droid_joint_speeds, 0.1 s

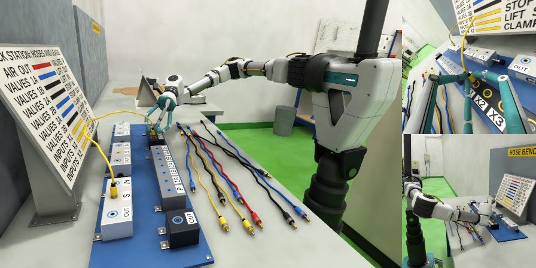R joints 90 79 -106 96 -19 41 -125, 610 -247 79, 39 81 -44, 28 -56 -78, 7, tips 0 -8 197, 13 8 200, -6 0 196. Torso joints 273. Base. Camera 682 523 354, -29 -89 -35, -96 29 6

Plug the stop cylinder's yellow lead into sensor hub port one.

[0.29, -0.03, -0.06, -0.06, -0.59, 0.17, 0.57, 0.95, 0.000, 0.000, 0.000, 0.000, 0.000, 0.000, 0.002, -0.011, 0.000, 0.000, 0.000, 0.000, 0.00]
